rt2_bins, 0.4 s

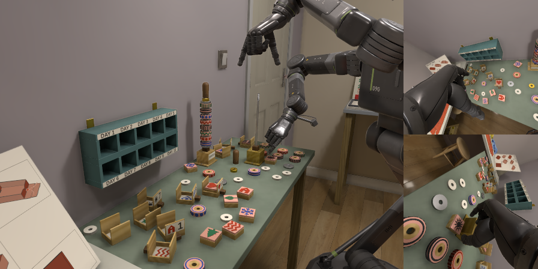R 366 -251 65, 35 -26 -90, 59 81 0, 35, tips 15 12 124, 15 81 126, 7 43 74, -10 40 66, -22 39 60. L 541 20 450, 0 0 -100, -100 0 0, 72, tips 15 12 123, 15 -105 124, 6 -43 74, -10 -40 66, -21 -39 59. Base. Camera 855 898 499, -15 -95 -29, -99 16 -1

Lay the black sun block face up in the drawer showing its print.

0 128 128 111 128 128 128 162 128 128 128 128 128 128 128 128 128 128 128 128 128 128 128 128 128 128 128 128 128 65 128 128 128 128 128 128 128 128 128 128 128 128 128 128 128 128 128 128
